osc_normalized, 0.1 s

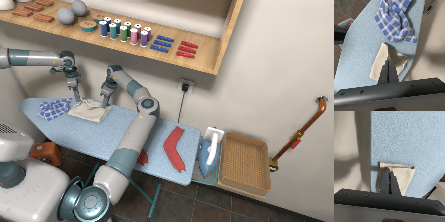R 675 48 926, -15 27 -95, -99 -1 15, 3. L 624 182 979, -5 -5 -100, 83 55 -7, 2. Base. Camera -109 -448 1844, 69 9 -72, 25 -96 11

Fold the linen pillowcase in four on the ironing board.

[0.012, -0.005, -0.013, -0.028, -0.001, 0.000, 0.99, 0.062, 0.039, -0.044, -0.037, 0.022, -0.155, 0.94, 0.000, 0.000, 0.000]
